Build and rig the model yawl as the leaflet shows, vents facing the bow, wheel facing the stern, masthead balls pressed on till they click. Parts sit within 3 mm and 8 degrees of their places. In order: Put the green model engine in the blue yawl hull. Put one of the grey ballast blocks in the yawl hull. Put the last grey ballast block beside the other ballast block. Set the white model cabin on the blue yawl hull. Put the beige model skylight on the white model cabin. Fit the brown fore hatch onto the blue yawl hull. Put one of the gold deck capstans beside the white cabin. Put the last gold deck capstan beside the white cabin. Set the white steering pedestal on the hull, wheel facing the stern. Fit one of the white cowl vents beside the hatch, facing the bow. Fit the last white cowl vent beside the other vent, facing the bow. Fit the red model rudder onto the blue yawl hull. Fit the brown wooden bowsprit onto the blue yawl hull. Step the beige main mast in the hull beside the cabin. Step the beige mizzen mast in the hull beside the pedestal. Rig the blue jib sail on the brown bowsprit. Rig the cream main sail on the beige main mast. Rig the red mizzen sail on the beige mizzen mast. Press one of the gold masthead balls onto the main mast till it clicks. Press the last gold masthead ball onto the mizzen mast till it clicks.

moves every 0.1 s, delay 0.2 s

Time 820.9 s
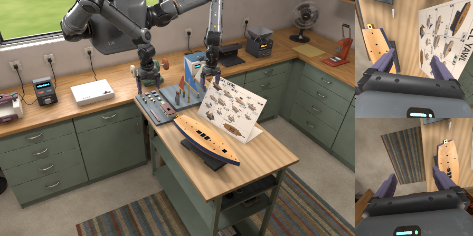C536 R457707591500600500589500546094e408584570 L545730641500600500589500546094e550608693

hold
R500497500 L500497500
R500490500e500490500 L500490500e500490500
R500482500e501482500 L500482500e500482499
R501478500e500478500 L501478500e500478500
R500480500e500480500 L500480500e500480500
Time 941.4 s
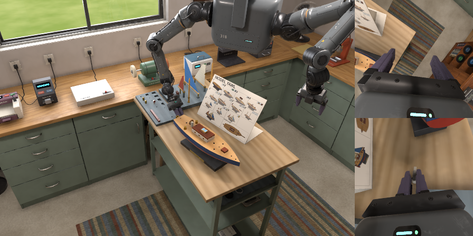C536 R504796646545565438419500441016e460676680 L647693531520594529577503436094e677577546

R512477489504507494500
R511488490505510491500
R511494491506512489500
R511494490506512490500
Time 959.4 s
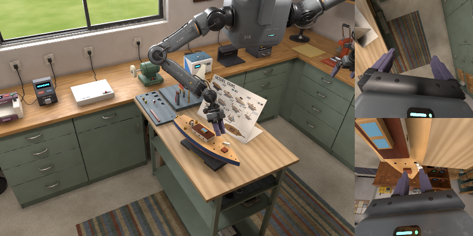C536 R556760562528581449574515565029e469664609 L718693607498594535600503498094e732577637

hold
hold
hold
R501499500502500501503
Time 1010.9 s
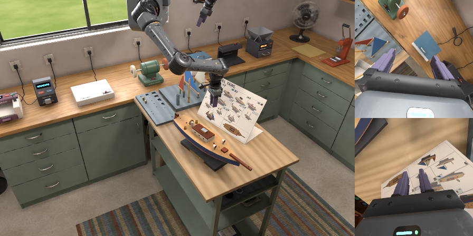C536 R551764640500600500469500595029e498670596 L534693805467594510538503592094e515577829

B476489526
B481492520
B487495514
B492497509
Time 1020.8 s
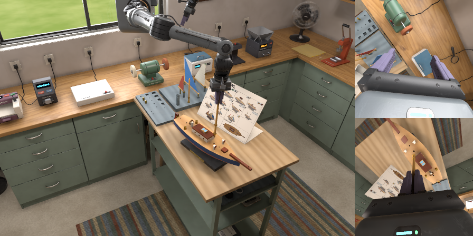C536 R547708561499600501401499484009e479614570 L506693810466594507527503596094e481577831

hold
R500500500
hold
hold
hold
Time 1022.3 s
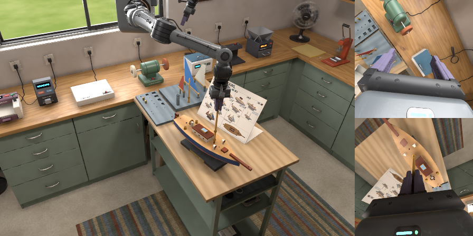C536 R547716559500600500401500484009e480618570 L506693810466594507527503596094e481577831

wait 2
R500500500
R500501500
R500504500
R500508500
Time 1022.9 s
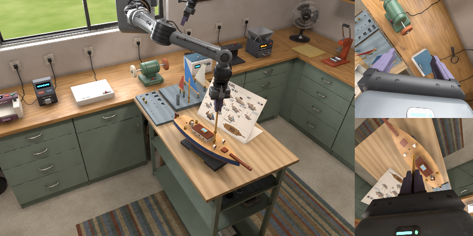C536 R547717559500600500401500484009e480620570 L506693810466594507527503596094e481577831

R500510500
R500509500500500500519
R500505500
hold
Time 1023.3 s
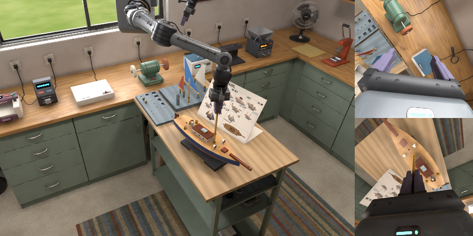C536 R547720559500600500401500484009e481621570 L506693810466594507527503596094e481577831

hold
R500499500
R500494500
R500487500
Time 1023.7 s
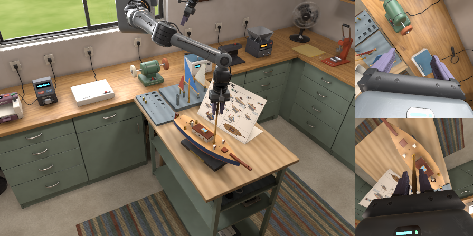C536 R547721559500600500401500484028e481621570 L506693810466594507527503596094e481577831

R500476500
R500468501
R499463505
R496466513
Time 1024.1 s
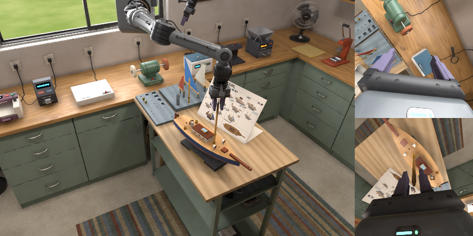C536 R547715559500600500401500484028e479619570 L506693810466594507527503596094e481577831

R492484529500501500500
R489504544500502500500
R487514551500502501500e495502497
R488515551500502500500e502501501
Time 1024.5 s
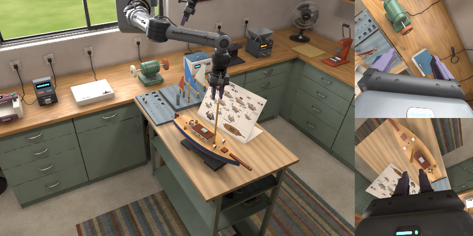C536 R545703569500600500401500485028e475615568 L506693810466594507527503596094e481577831

R488515550500503500500
R488516550501503500500
R489515550501503500500
R489516550501503500500
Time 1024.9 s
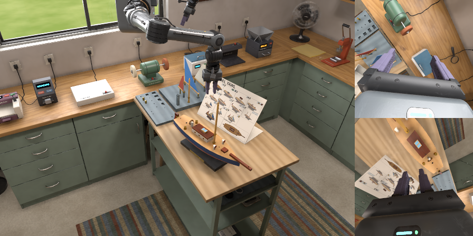C536 R540709588500600499401500488028e474617567 L506693810466594507527503596094e481577831

R490516550501503500500e520503511
R489517550500503500500e525503515
R490516550500503500500e526505515
R490516550501503500500e528506519
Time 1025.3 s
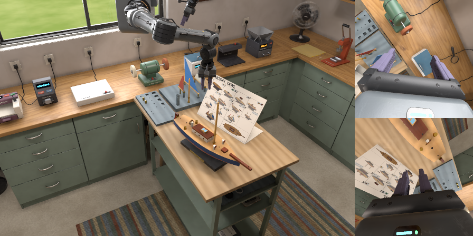C536 R535716611500600500400500493028e481619571 L506693810466594507527503596094e481577831

R490517549501503500500
R489517549500503500500
R489516550500503500500
R488516550500503500500
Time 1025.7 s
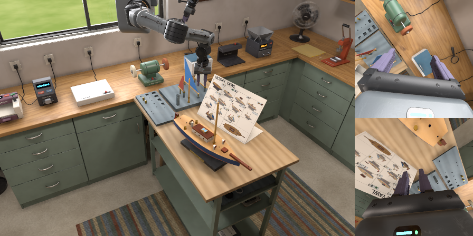C536 R530725636500600500400500498028e494622579 L506693810466594507527503596094e481577831

R487516550500503500500e529514534
R488516550501503500500e527514537
R488516549e525515541
R487516549500501500500
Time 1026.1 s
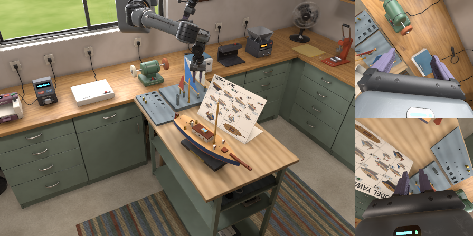C536 R525732658500600500400500503028e507628593 L506693810466594507527503596094e481577831

R487516549
R487516549
R488515545
R489514540
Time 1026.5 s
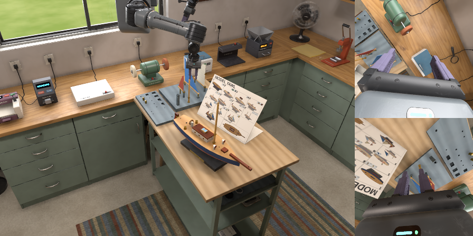C536 R520739680500600500400500505028e518636612 L506693810466594507527503596094e481577831

R492511528e505508529
R495507517e502505517
R499503506e500504507
R499501502e500501501
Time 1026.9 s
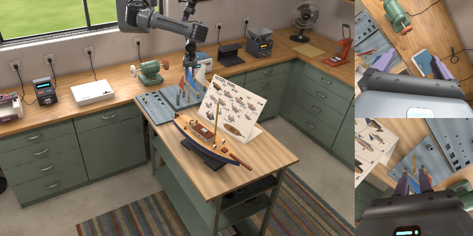C536 R516745695500600500400500505028e522642629 L506693810466594507527503596094e481577831

hold
hold
R500505499
R501510499
R500517500
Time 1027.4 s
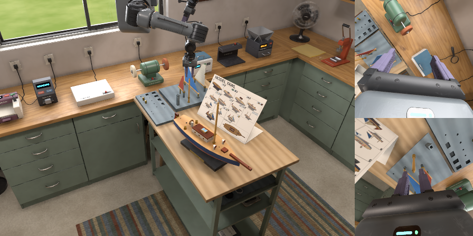C536 R516745696500600500400500505028e522643631 L506693810466594507527503596094e481577831

R500524501
R499528500
R500527500
R501522500
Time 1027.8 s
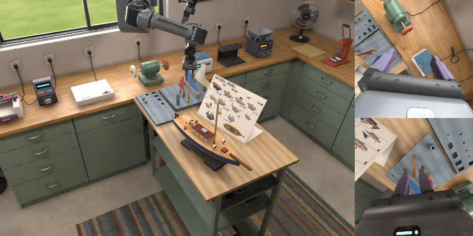C536 R516751696500600500400500505028e521648632 L506693810466594507527503596094e481577831

R500517500
R500513500
R500509500e500502504
R501504500e501499502
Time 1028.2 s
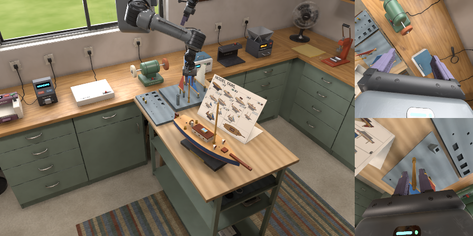C536 R516762696500600500400500505028e519654634 L506693810466594507527503596094e481577831

hold
hold
R500500500500500500472
hold
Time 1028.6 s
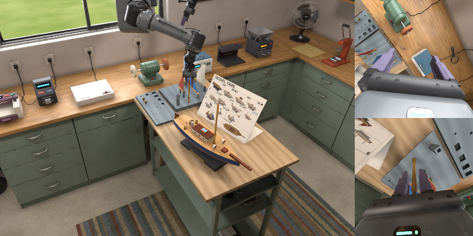C536 R516765696500600500400500505028e519655635 L506693810466594507527503596094e481577831

hold
hold
hold
R500500500
hold
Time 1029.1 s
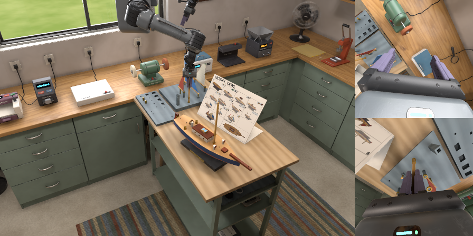C536 R516765696500600500400500505009e519655635 L506693810466594507527503596094e481577831

hold
R500494500
R500488500
R500482499
R500478498
R500475490
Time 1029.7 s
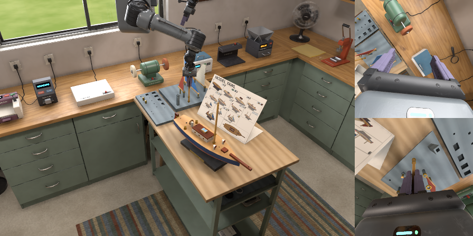C536 R516762696500600500400500505009e519653634 L506693810466594507527503596094e481577831

R500475478
R499480465500499501500e498479465
R499486455500497501500
R499489451500497500500
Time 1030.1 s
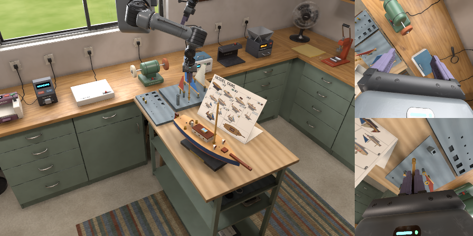C536 R516752691501600500400501505009e520647627 L506693810466594507527503596094e481577831

R499488450500497500500
R499486451500497500500
R499485451499497500500e478479456
R499482453499496501500
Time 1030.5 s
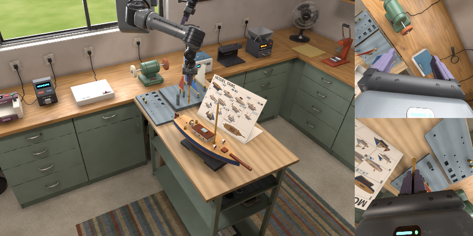C536 R515746671500600500400500500009e515639607 L506693810466594507527503596094e481577831

R499479455500495501500
R498477455500495500500
R496477455500494500500
R495481454500493500500e458483466
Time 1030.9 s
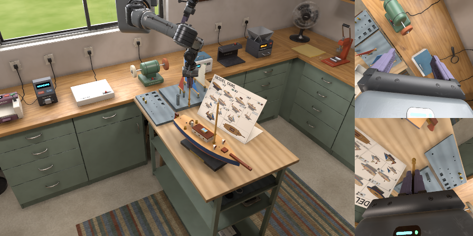C536 R514738650500600500400500494009e503630588 L506693810466594507527503596094e481577831

R495487452500494500500e455489468
R495493451500496500500e450502470 Le500500501
R495497451
R495500454499500500500
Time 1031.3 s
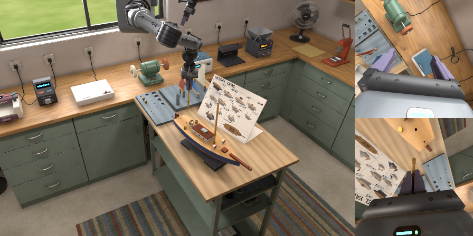C536 R512729629500600501401500485009e483623572 L506693810466594507527503596094e481577831

R496502460
R497503471
R498503483
R499502493
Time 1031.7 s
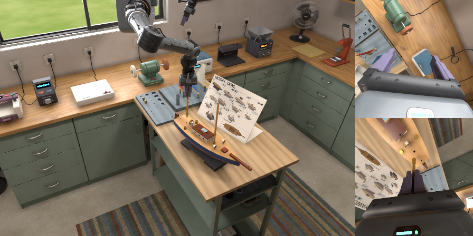C536 R510729609500600500401500483009e464625563 L506693810466594507527503596094e481577831

R500500498
hold
hold
hold
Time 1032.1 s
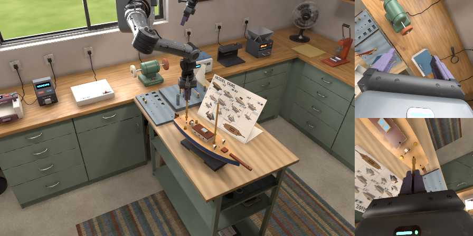C536 R509730605500600500401500483009e460626562 L506693810466594507527503596094e481577831

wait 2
R500504500
R500509500
R500511500
R500511500
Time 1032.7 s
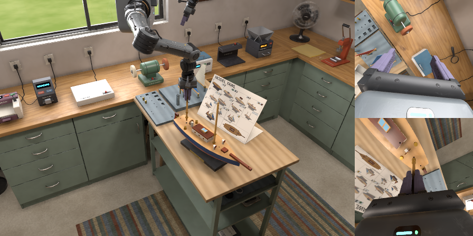C536 R510730604500600500401500483009e461626563 L506693810466594507527503596094e481577831

R500509500
R501507500
hold
hold
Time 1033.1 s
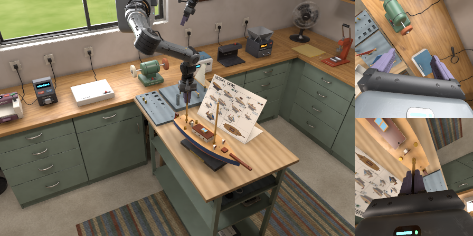C536 R510735605500600500401500483009e462627563 L506693810466594507527503596094e481577831

hold
R500504500
R500509500
R500510501
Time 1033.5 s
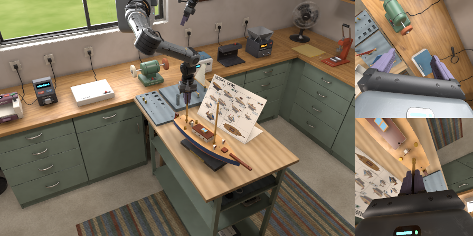C536 R510736604500600500401500483009e463627563 L506693810466594507527503596094e481577831

R500508500500500500519
R500505500
hold
hold
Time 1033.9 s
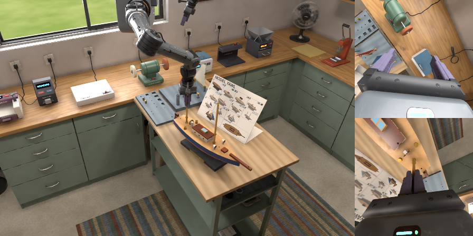C536 R510740605500600500401500483009e465628564 L506693810466594507527503596094e481577831

hold
hold
hold
R500494500
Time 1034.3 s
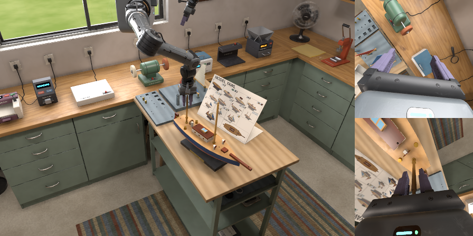C536 R510740605500600500401500483028e465629564 L506693810466594507527503596094e481577831

R500487500
R500477500
R500469500
R500463499
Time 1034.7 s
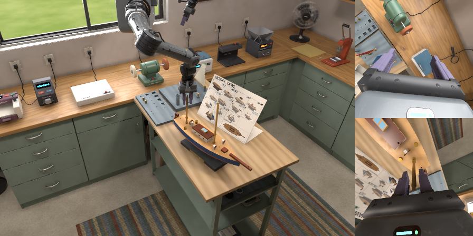C536 R509736605500600500401500483028e463628563 L506693810466594507527503596094e481577831

R500462500
R500471500
R500482500
R500492500
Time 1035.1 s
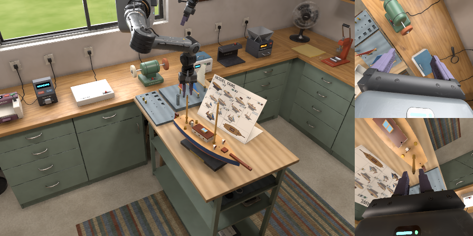C536 R510720605500600500401500483028e457625562 L506693810466594507527503596094e481577831

hold
hold
hold
R500500500
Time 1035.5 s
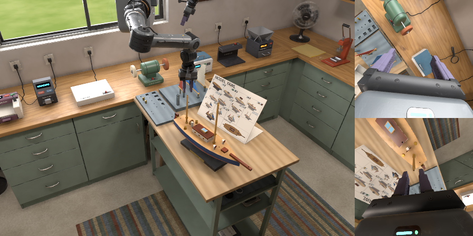C536 R510717604500600500401500483028e456624562 L506693810466594507527503596094e481577831

B498500505
B494499513
B490498523
B486497532
B482495541
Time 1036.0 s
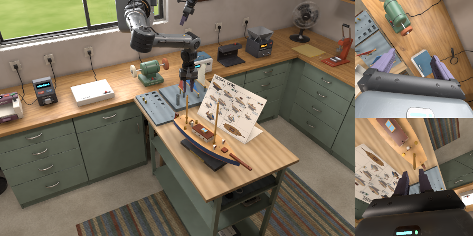C536 R510717605500600500402500482028e458624562 L505693811466594506526503596094e477577832

B478494549
B475494557
B472493563
B470492568
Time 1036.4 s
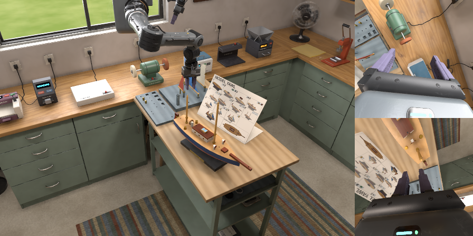C536 R514717614500600500405500470028e467624564 L483693817465594502514503599094e454577835

B469492572
B468491576
B466491579
B465491579
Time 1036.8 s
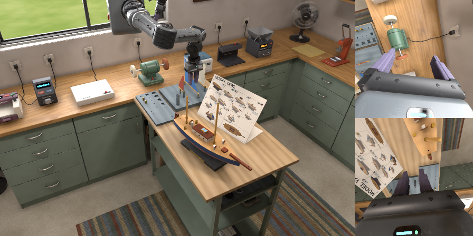C536 R519717630500600500413500451028e483624571 L446693822466594495493503600094e414577833

B465491579
B466490578
B468491575
B469492571
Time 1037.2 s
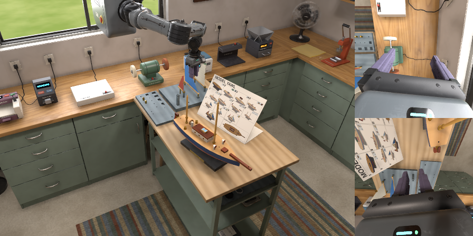C536 R520717646500600500425500433028e499624583 L408693818468594487472503596094e369577820

B471492567
B473493561
B476494554
B480495547
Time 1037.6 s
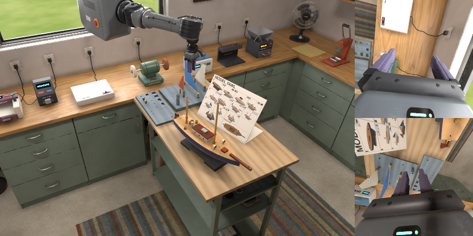C536 R517717664500600500443500418028e511624597 L369693806471594481451503587094e331577800

B483496539
B487497530
B491498521
B495499512
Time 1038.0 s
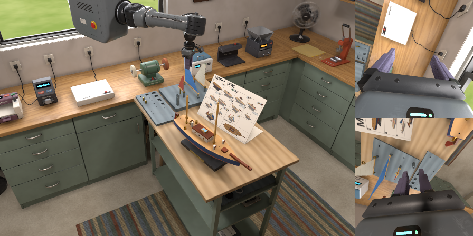C536 R513717675500600500456500410028e517624608 L344693792475594476437503578094e310577781

hold
hold
hold
hold
